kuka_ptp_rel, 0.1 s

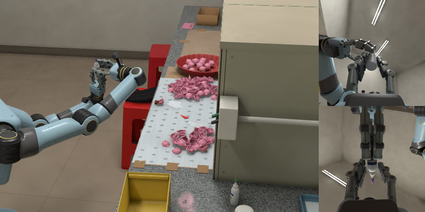R joints 100 -8 37 95 -104 99, 660 53 958, -38 92 -1, -88 -37 -29, 35. L joints 68 -10 54 152 -84 -23, 665 65 929, -13 -35 93, -37 89 28, 26. Torso joints 89. Camera -255 -1681 1809, 52 71 -48, 80 -60 -1

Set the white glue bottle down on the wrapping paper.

R: PTP_REL {A1 0.18, A2 -0.02, A3 -0.36, A4 -0.05, A5 0.03, A6 -0.18}
R: GRIP(0.2)
L: GRIP(0.2)
